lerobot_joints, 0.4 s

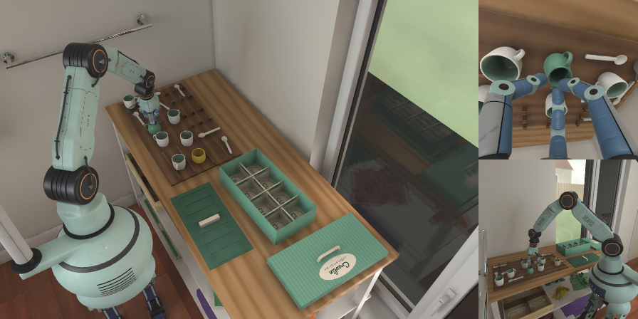R joints 47 35 99 19 32 -43, 383 -397 103, 18 -7 -98, 93 -32 19, 13, tips 0 -26 146, 8 5 147, -7 4 147. Torso joints 281. Base. Camera -956 -32 1274, 58 -35 -73, -52 -85 0
{"j1.pos": 46.9, "j2.pos": 35.3, "j3.pos": 98.9, "j4.pos": 19.4, "j5.pos": 32.2, "j6.pos": -42.9, "grip.pos": 9, "thumb_x.pos": 0.0, "thumb_y.pos": -26.3, "thumb_z.pos": 146.5, "index_x.pos": 7.6, "index_y.pos": 4.7, "index_z.pos": 146.9, "middle_x.pos": -7.4, "middle_y.pos": 3.9, "middle_z.pos": 146.6, "t1.pos": 281.1, "forward.pos": 0.0, "left.pos": 0.0, "turn_left.pos": 0.0}

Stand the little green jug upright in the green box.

{"j1.pos": 46.5, "j2.pos": 38.1, "j3.pos": 98.9, "j4.pos": 20.9, "j5.pos": 29.5, "j6.pos": -44.3, "grip.pos": 9, "thumb_x.pos": 0.0, "thumb_y.pos": -25.9, "thumb_z.pos": 146.7, "index_x.pos": 6.6, "index_y.pos": 4.4, "index_z.pos": 146.7, "middle_x.pos": -7.6, "middle_y.pos": 4.1, "middle_z.pos": 146.5, "t1.pos": 281.1, "forward.pos": 0.0, "left.pos": 0.0, "turn_left.pos": 0.0}
